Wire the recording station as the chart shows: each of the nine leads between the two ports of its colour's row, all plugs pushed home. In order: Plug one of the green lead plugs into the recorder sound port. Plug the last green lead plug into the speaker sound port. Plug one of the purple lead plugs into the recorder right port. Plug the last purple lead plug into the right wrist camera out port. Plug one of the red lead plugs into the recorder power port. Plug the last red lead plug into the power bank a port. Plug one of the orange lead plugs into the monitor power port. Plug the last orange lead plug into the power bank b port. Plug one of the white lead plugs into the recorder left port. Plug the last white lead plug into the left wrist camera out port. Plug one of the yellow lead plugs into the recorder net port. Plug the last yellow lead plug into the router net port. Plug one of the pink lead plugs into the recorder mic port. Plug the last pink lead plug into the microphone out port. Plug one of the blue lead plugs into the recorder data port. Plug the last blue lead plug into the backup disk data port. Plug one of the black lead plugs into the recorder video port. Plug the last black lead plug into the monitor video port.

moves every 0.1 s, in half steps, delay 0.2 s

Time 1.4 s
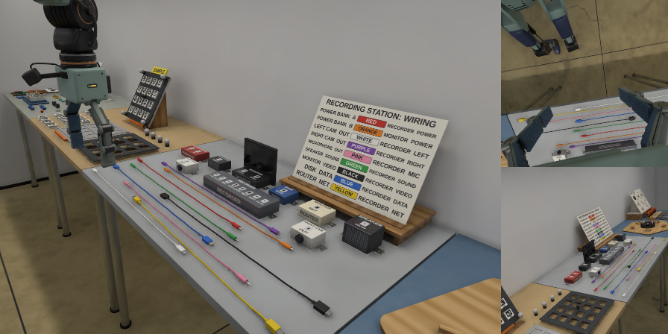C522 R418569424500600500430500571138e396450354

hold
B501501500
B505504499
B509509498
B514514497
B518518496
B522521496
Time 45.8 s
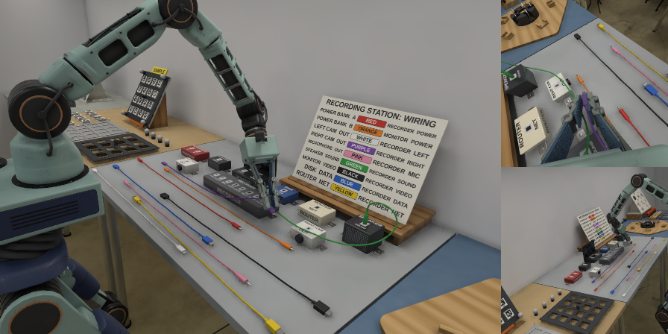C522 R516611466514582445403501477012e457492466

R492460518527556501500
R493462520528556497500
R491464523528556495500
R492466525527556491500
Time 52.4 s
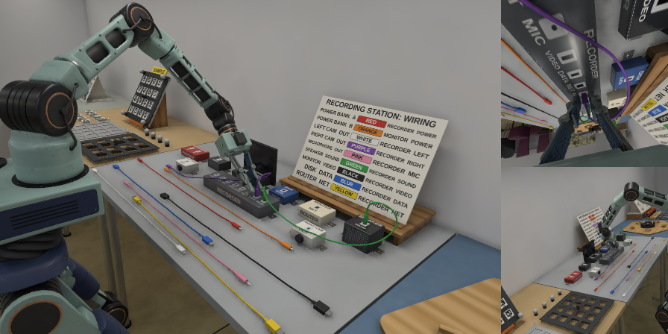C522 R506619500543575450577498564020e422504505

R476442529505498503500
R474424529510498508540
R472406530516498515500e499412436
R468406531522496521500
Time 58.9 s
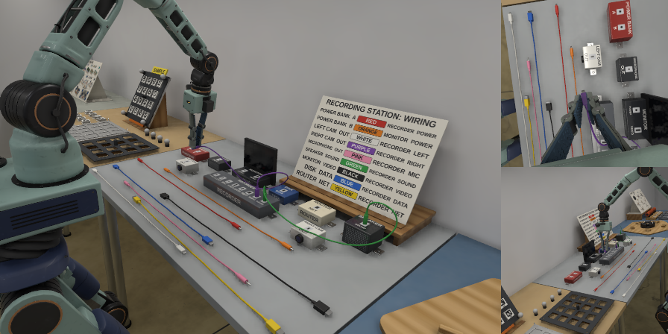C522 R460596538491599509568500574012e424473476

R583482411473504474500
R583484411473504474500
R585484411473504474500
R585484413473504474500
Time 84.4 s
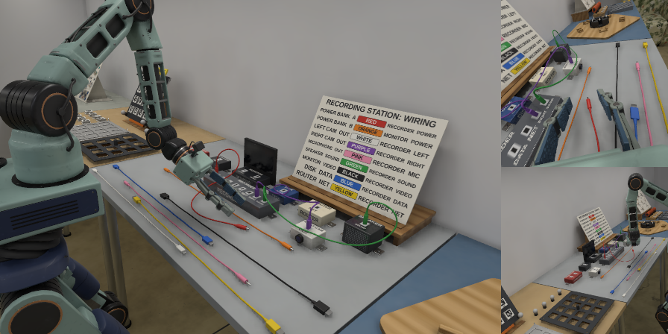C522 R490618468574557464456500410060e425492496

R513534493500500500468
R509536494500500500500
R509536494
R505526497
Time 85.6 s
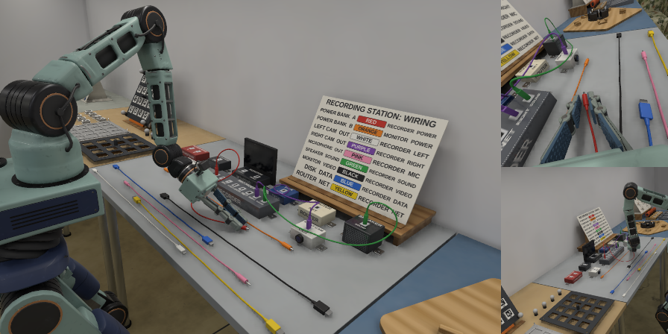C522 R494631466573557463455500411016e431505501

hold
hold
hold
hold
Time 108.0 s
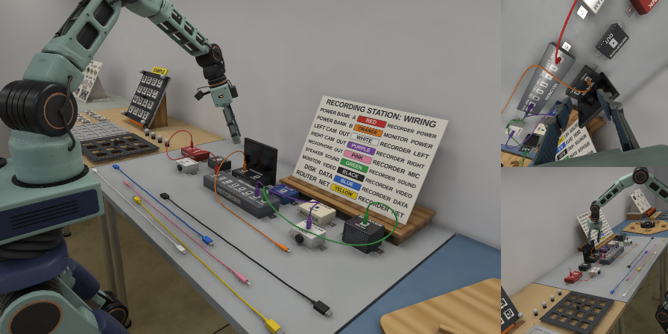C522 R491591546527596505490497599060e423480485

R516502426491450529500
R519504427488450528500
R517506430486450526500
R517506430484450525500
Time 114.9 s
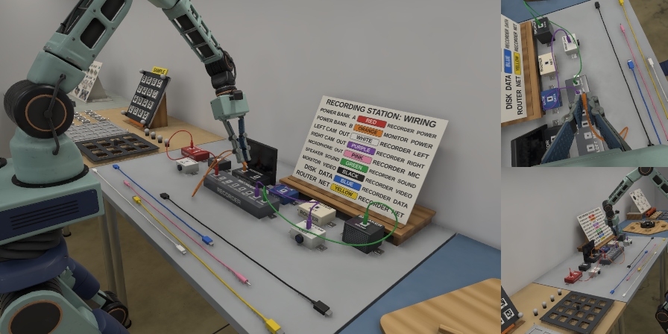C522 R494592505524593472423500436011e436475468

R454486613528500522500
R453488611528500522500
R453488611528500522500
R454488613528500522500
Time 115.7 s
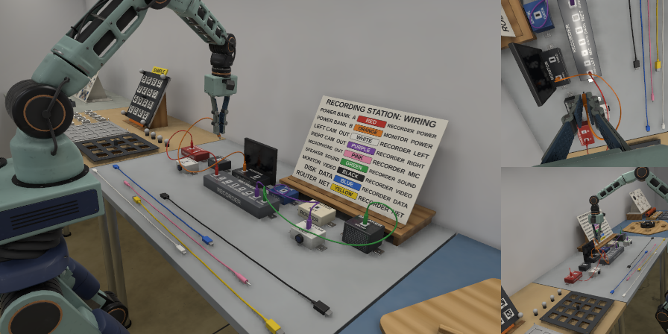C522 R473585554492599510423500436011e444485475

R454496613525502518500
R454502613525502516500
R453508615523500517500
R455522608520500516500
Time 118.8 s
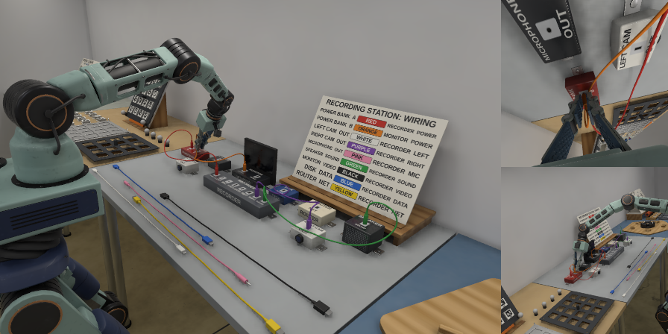C522 R452619602465582545423501437011e454525493

R500518498
R500520498
R500524498
hold
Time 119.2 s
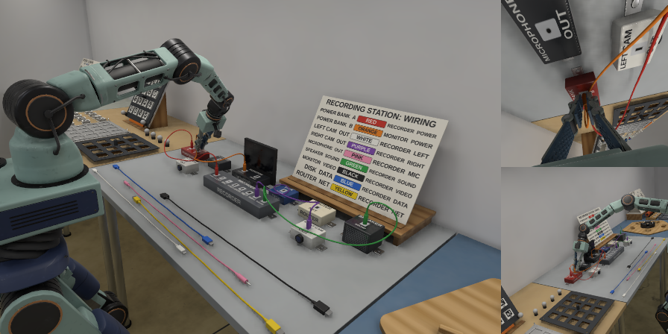C522 R452620602464582546423501437010e454526493

R500514498
R500506498
R500498498
R500496498
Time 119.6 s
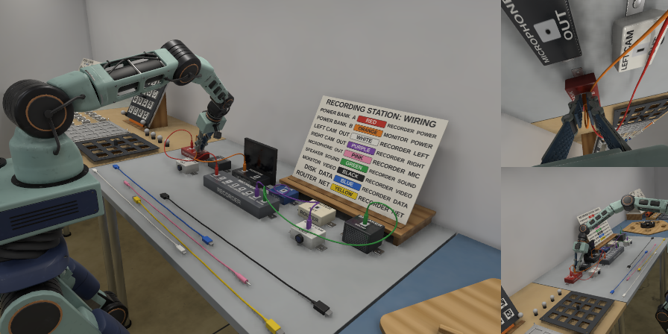C522 R452620602464582545423501437011e454526494

R500496498500500500500
hold
hold
R500496498500500500514
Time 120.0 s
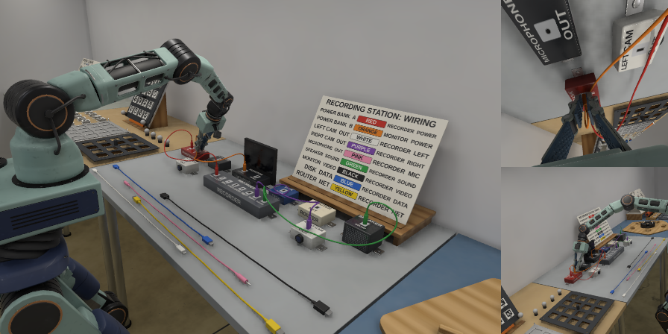C522 R451620602465582545422502437011e454526493

R500496498500500500508
hold
hold
hold
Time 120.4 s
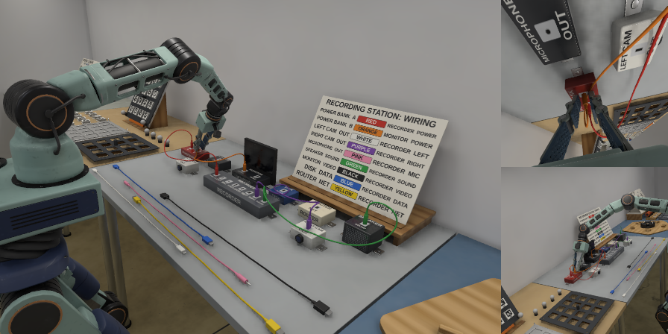C522 R451620601465582545422502437019e454525493

hold
R506484492
R514462482
R519436477495500497500
R518420473490500494540
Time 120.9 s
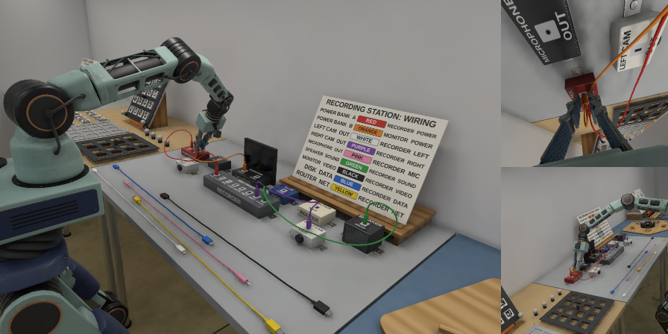C522 R452618600465582545422502437019e455522491

R515406469485502489540
R510404456482502486540
R501430430480502484532
R498462402475502484500
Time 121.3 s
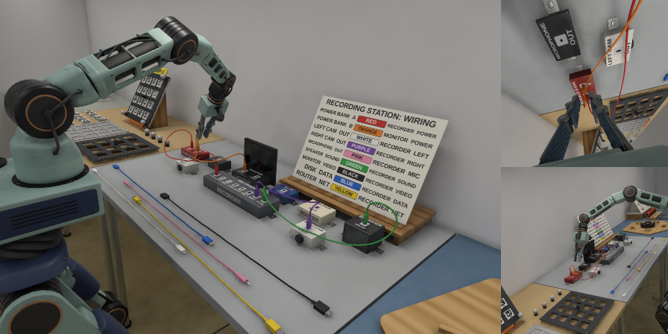C522 R456599594471587539422502438034e450505487

R498482385473502482500
R498492383472502480500
R496498384470502481500
R494502386468502481500
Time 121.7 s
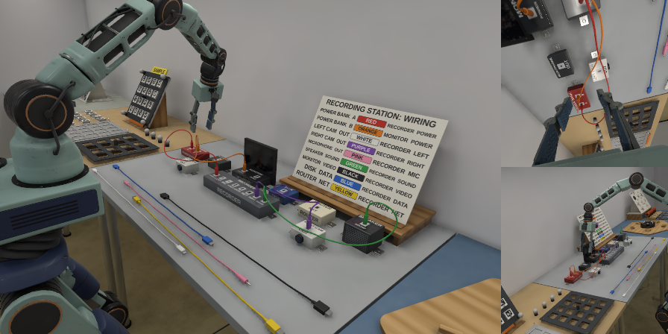C522 R456591572484596524421502439060e441486478

R496506386468504479500
R496506386468504479500
R496506384466502480500
R496508386466502480500
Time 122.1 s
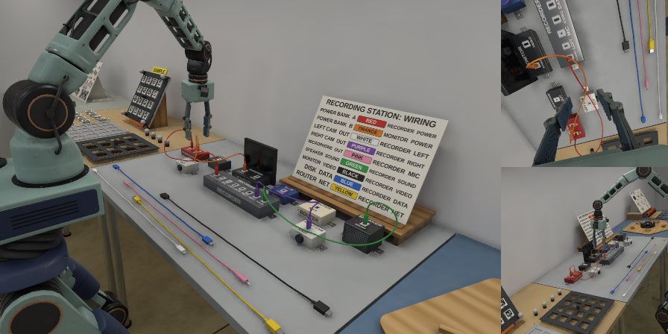C522 R456592546500600503419502441060e430475473

R496510384466504478500
R496510386466504478500
R497512387466502480500
R497514387468502479500
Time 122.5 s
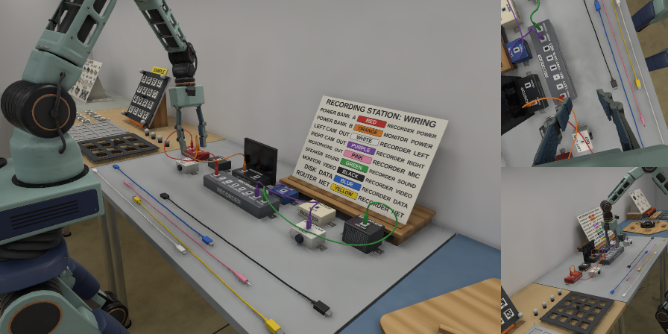C522 R455594520516597479418501443060e421470471

R497516387468504481500
R497520387468504481500
R497522387468502481500e498512523
R495524388471502483500
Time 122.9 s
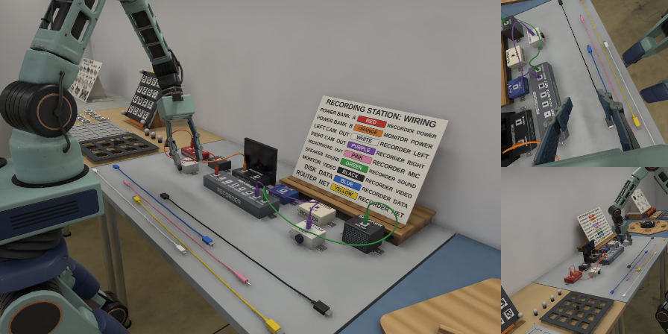C522 R455597495529586458417501445060e416469473

R497530387471502484500
R497536389473502484500
R496542394476502485500
R496548400478502487500
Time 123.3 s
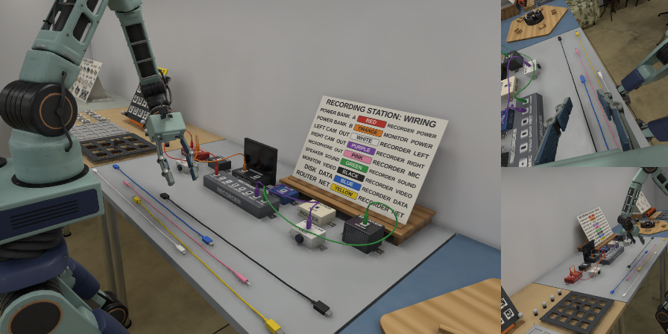C522 R455603470539571440416500446060e417474481

R497548414484502492500
R499542438491500496500
R500534459498500499500
R498528474
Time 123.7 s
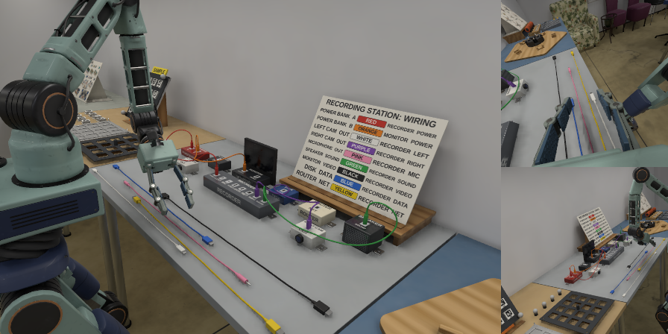C522 R454613449543558431415500447060e419486493

R500518485
R500510494500500500500
hold
hold
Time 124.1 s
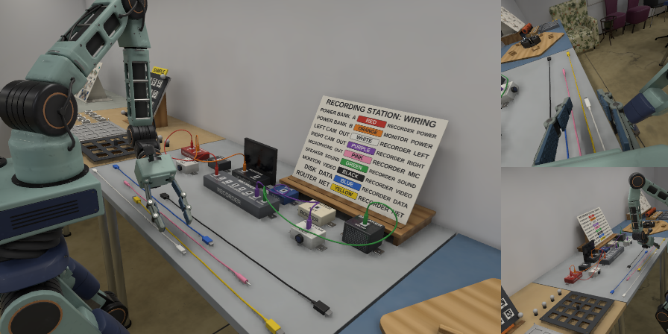C522 R454618444543557430415500447060e420490496

R500500500
hold
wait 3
R503510495500500500462
R505520488
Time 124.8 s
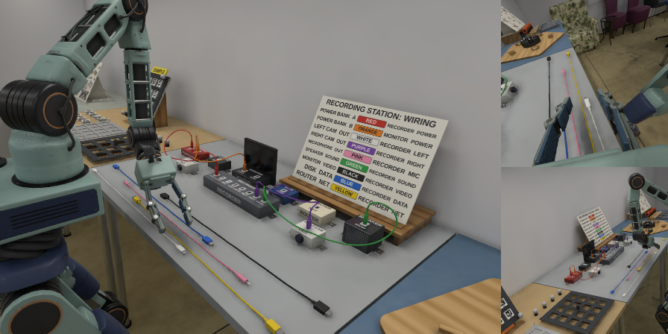C522 R454618444543557430415500447060e421491497

R509526485
R509530487500498500500
R507534488
R506532490
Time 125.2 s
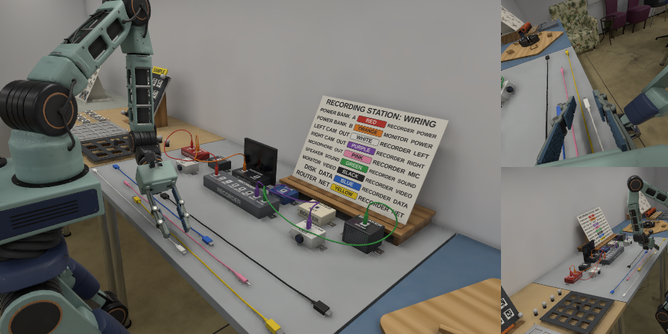C522 R456623441543557430415500447028e422497500

R505524495
R503516497
R500510500
R500506500502498500500
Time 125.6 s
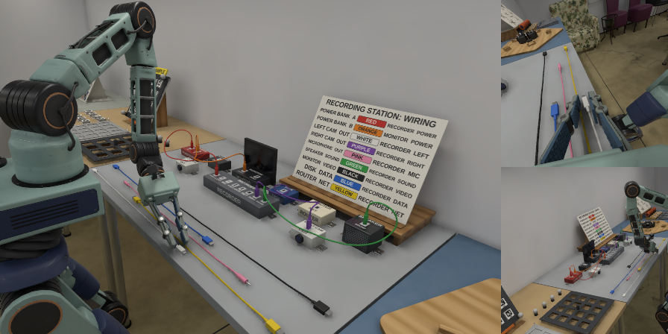C522 R457629440543557430415500447022e424503504

hold
hold
hold
R500504500500500500479
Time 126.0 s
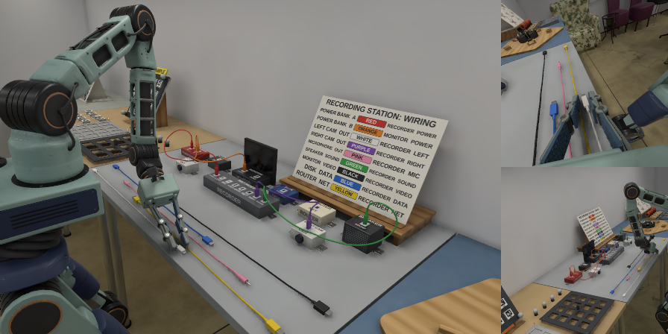C522 R457629439544557431416501446021e423504504

hold
hold
hold
hold
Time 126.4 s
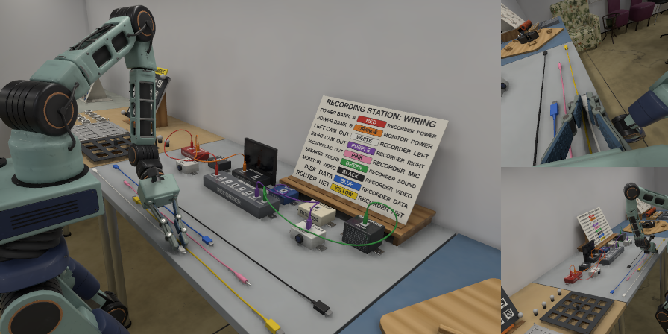C522 R457629440545557431416501446012e423504505

hold
hold
hold
R504484507
R512464514
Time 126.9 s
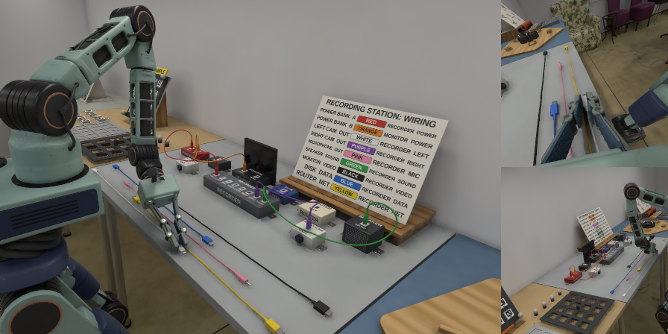C522 R457629440545557431416501446012e423504505

R521442526500502502500
R528426538
R533420556
R533418568
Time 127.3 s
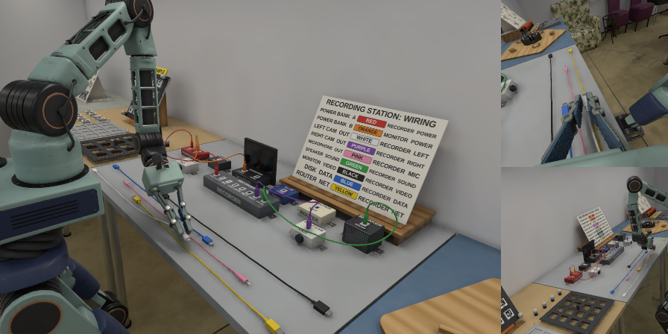C522 R461618445544558431415500447012e423490495

R533424581
R532432587500500500500
R531442591513500509500
R529450592527498518500
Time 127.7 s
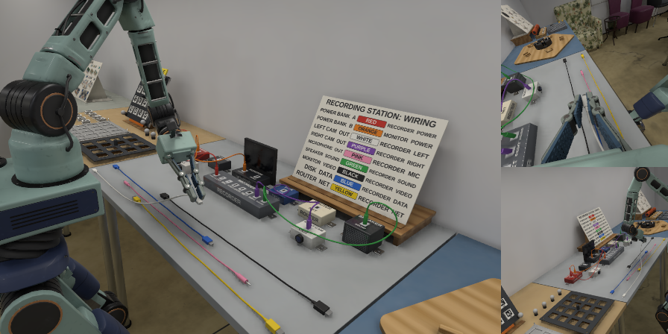C522 R468601463544558432416500446012e421479485

R526458588537496524500
R523466585542496527500
R521470583544496528500
R519474584547496530500
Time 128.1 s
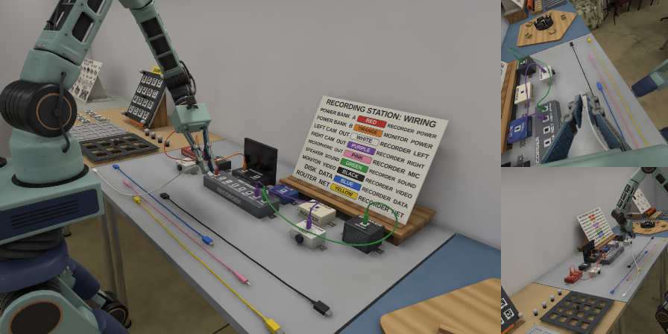C522 R474592482533580450417500445012e421469470

R519478584547494532500
R518478582547494532500
R518482580547496532500
R519484584547496532500
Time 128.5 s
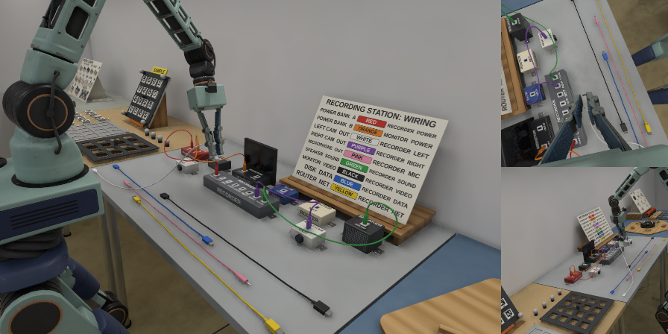C522 R478586500513597480419499442012e426465459

R519490586547496532500
R519500584545496532500
R517526574545496532500
R513552561545496532500
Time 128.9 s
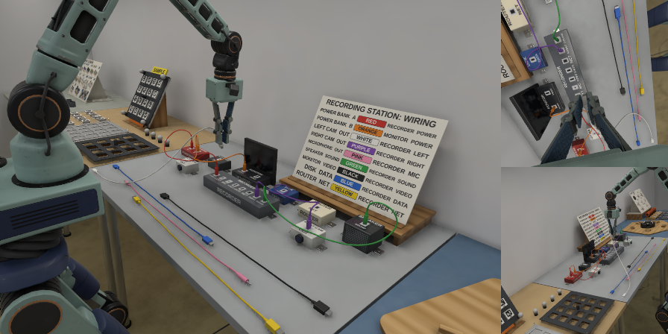C522 R482584519490599513421500439012e438470454

R509578535543496531500
R501596512538498528500
R499592502525500518500
R498578500
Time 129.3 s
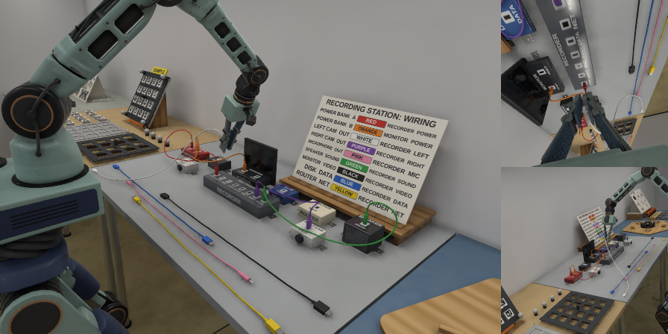C522 R483599527467586540423500437012e460486447

R496556501502500501500
R498540499
R500526498
R500514500
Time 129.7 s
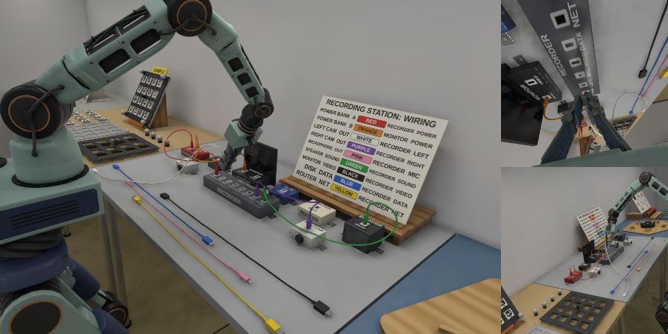C522 R483612527464582544423500437012e467495446

hold
hold
hold
hold
hold
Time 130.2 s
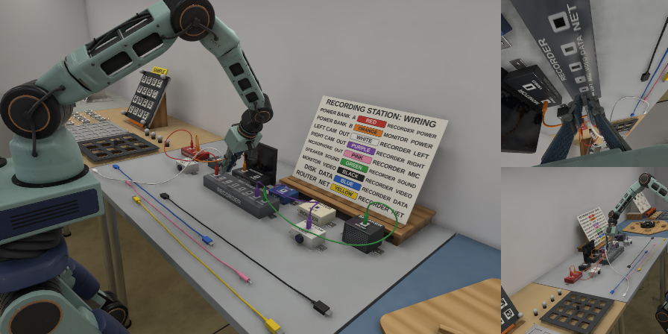C522 R483614527464582544423500437012e468496446

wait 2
R500508498
R499516496499500502500
R499516496
R500510500
R500508500
R500510500
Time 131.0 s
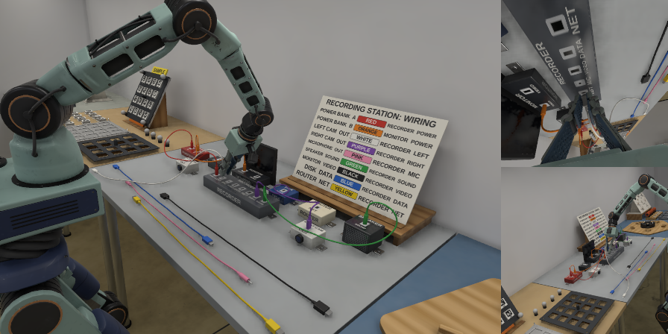C522 R483617527463582543423499437012e469499447

R500514500
R500514498
R500512498
hold
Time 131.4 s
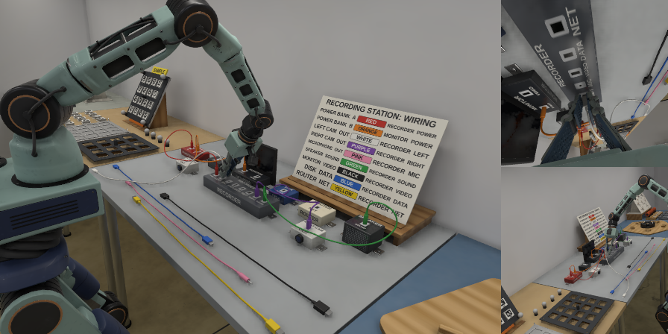C522 R483618527463582544423499437012e470500446

hold
R500516500
R500522498
R500520498
R500514498
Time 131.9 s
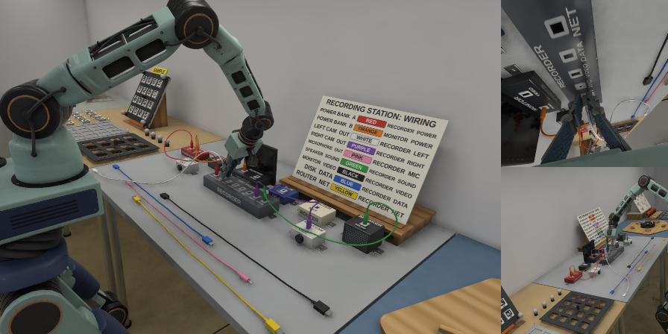C522 R483619527463582544423499437012e471501446

R500506498
R500498498
R500496498
hold
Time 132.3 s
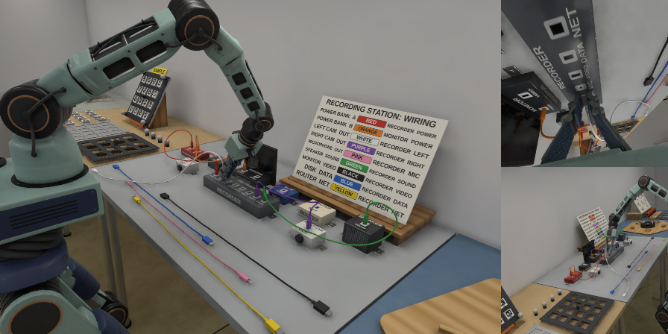C522 R483619527463582544423499437012e470500446

hold
R500496498500500500514
R500496498500500500508
hold
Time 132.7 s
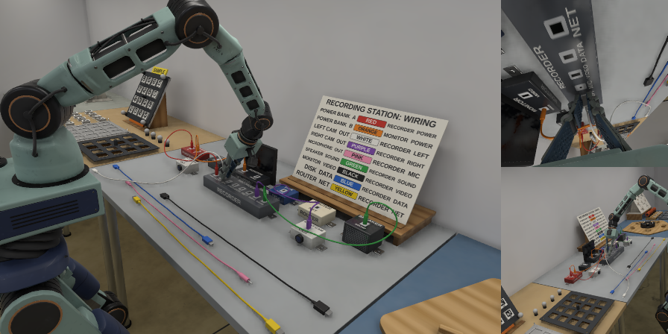C522 R483619527464582543423499437013e470500447

hold
hold
hold
R506482492
R515462484498502500500
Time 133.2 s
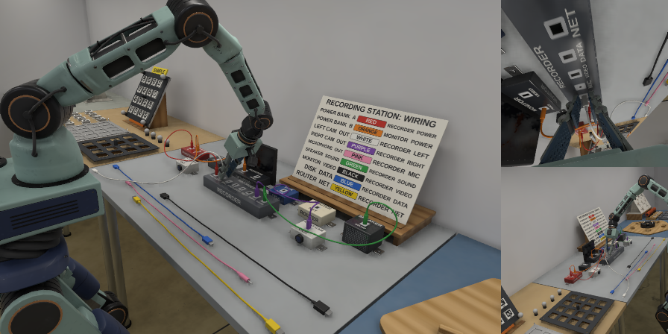C522 R483618527464582543423499437020e470500447

R519440477495510497500
R521424476492520494500
R510412483485532491500
R492414494481542490540
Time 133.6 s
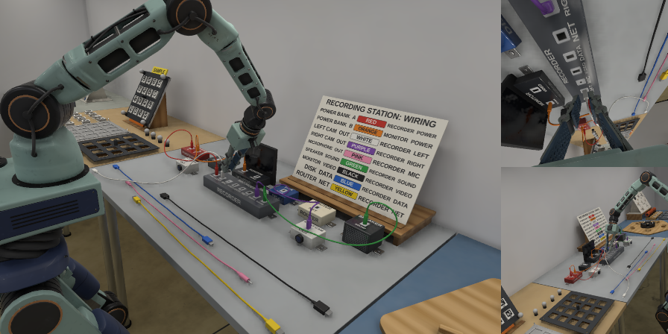C522 R487606522469585543418499443020e464489443

R459438508477546491500
R433462519475548492500
R423482523474548494500
R421492522473550499500
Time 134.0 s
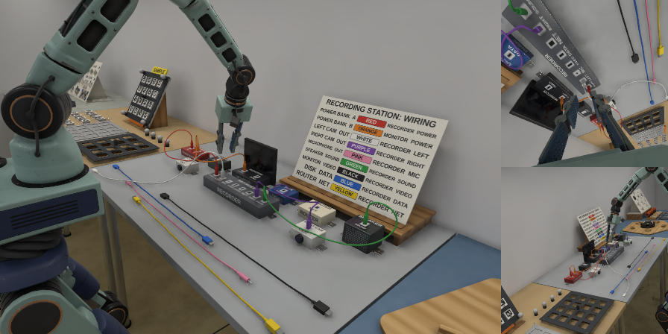C522 R479592523490593536403499475043e441470449

R422498519473550500500
R425500521471550501500
R425502521472552505500
R427502520473552507500
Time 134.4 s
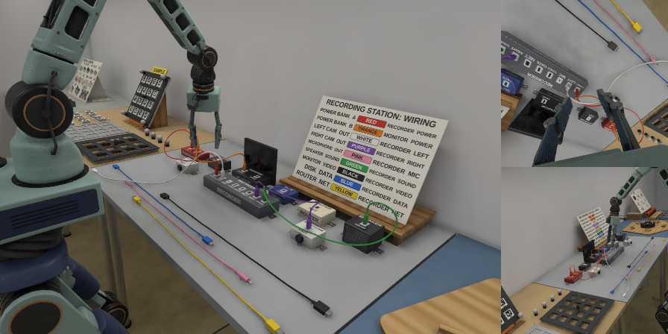C522 R462591527501598519401499513060e423465461

R428504518473552509500
R427506520476552510500
R429506520477550514500
R430506517480552517500
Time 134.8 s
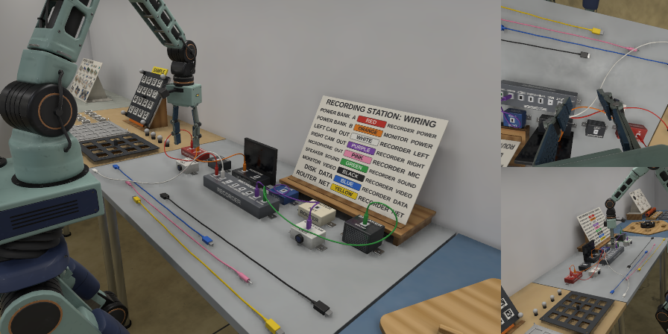C522 R446592531499600499414500550060e414467472

R431506519482552519500
R431506519483550521500
R429508520485550522500
R429508520487550524500
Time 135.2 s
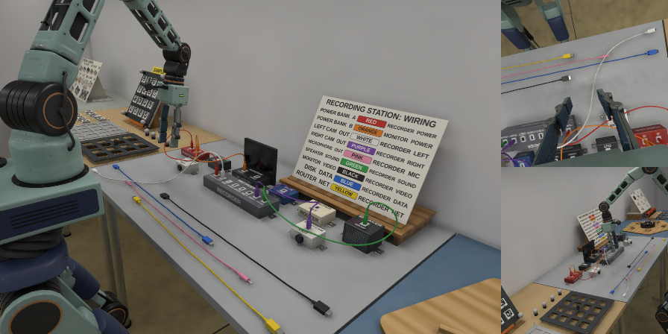C522 R430593535483598487440500580060e413473480

R429508520490552525500e504516517
R431510521494552526500e505510511
R427512522497552528500
R427512522499552527500
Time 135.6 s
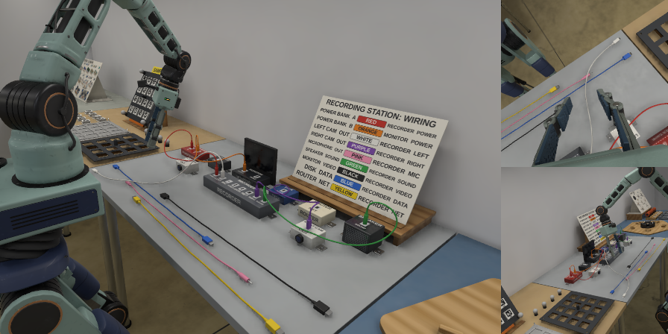C522 R415595539461591490476500597060e414476484

R425512523500550527500
R425514523505550528500
R426516525507550527500
R422520526509550527500
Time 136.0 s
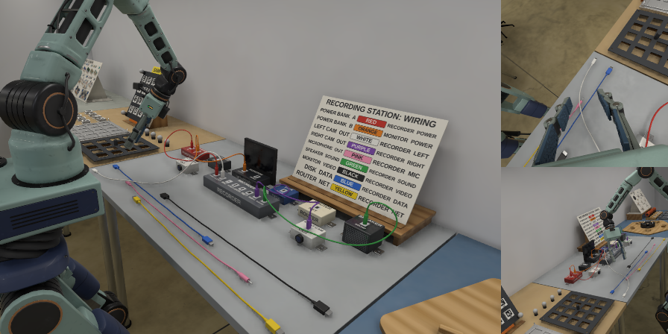C522 R398598544442581509515500599060e416476484

R419524529512550524500
R422528528514550521500
R432530523513544519500
R439532519512536516500
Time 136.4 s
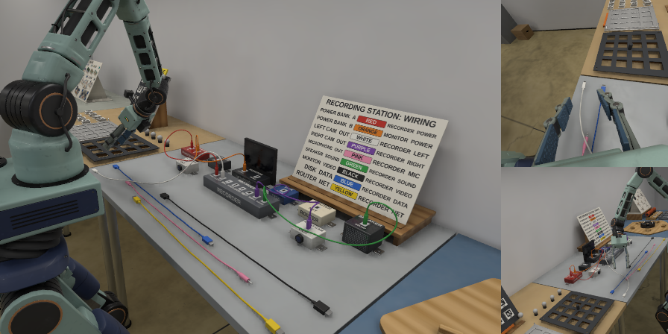C522 R380603550437568537551500586060e421478484

R443536518511532512500
R448542515510526508500
R455544511507518504500
R468538506
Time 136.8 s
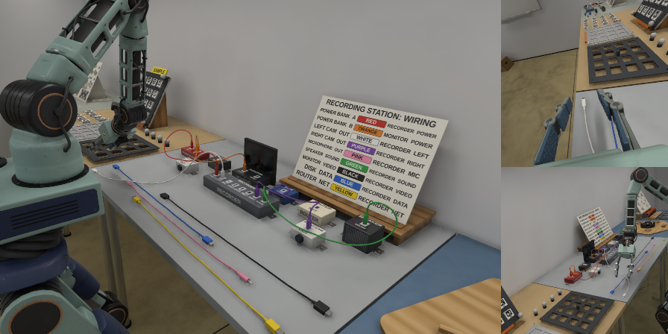C522 R367611553442559556570501572060e424487492

R480526503
R488514503
R492510500
hold
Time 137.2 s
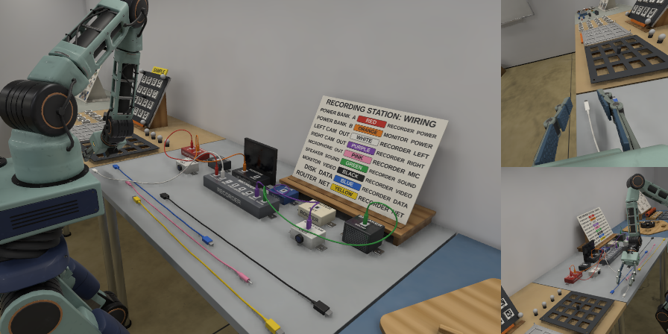C522 R362617554443557559572500569060e421493498

hold
hold
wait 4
R497510503500500500460
R495522505500500500460
